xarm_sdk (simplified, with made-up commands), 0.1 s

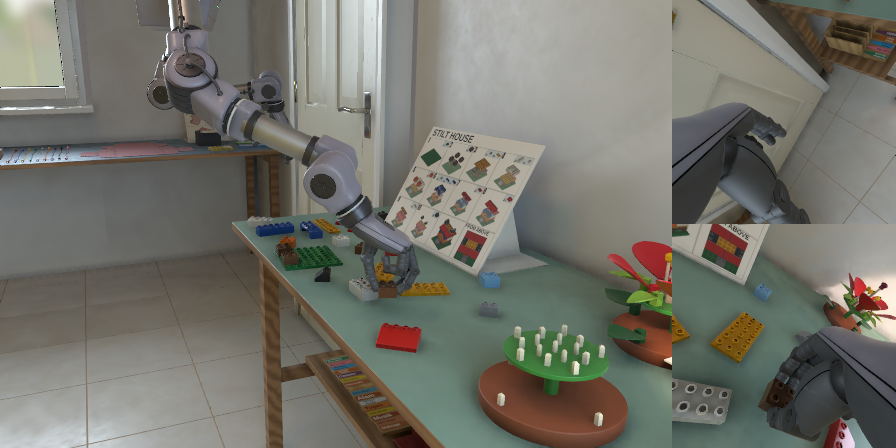R 395 -608 48, 0 0 -100, 99 -11 -1, 25, tips 14 26 124, 22 67 125, 5 67 125, -11 40 63, -27 38 57. L 219 358 152, -47 26 -85, -88 -3 48, 96, tips 15 12 123, 26 -105 124, 5 -106 125, -16 -106 122, -39 -101 104. Base. Camera 176 -1581 428, 12 96 -26, 99 -13 0
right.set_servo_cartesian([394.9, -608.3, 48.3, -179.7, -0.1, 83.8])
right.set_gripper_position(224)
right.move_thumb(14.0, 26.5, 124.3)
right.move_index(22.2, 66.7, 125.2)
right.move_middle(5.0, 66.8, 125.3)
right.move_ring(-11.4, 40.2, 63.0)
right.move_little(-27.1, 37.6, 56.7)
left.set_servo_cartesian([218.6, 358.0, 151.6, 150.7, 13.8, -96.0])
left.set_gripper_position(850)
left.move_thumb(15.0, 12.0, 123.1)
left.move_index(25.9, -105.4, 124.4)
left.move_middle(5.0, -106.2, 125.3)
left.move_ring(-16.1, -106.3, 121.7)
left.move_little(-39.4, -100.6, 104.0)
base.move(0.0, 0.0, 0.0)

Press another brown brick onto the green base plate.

right.set_servo_cartesian([380.7, -571.2, 55.4, -180.2, -0.3, 85.6])
right.set_gripper_position(93)
right.move_thumb(19.4, 65.5, 107.2)
right.move_index(20.3, 47.1, 118.5)
right.move_middle(5.0, 46.8, 117.0)
right.move_ring(-11.4, 40.2, 60.6)
right.move_little(-27.1, 37.6, 54.7)
left.set_servo_cartesian([218.0, 358.0, 151.6, 150.6, 13.7, -96.0])
left.move_little(-39.7, -102.0, 103.2)
